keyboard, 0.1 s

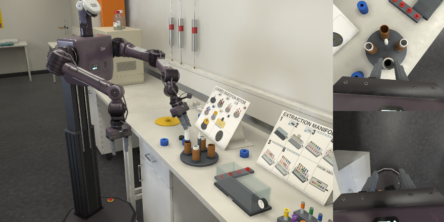R -235 668 1410, 0 100 0, -84 0 -54, 53. L 93 634 1619, 39 89 -23, -52 1 -85, 29. Base. Camera 810, -1 32 95, 100 2 0

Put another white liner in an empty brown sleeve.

L> f1 s1 x29
